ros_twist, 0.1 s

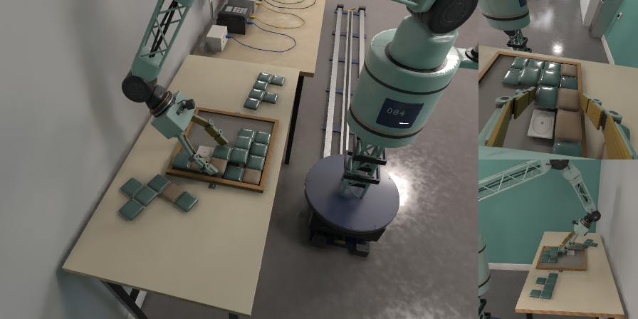R 418 -593 60, 0 63 -77, 100 0 0, 120. Base. Camera 1106 -345 915, -62 -15 -77, -23 97 -1

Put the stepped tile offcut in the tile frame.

twist: {linear: {x: 0.002, y: -0.001, z: -0.018}, angular: {x: 0.00, y: 0.00, z: 0.00}}
gripper: {position: 0.107}
cmd_vel: {linear: {x: 0.000, y: 0.000}, angular: {z: 0.00}}
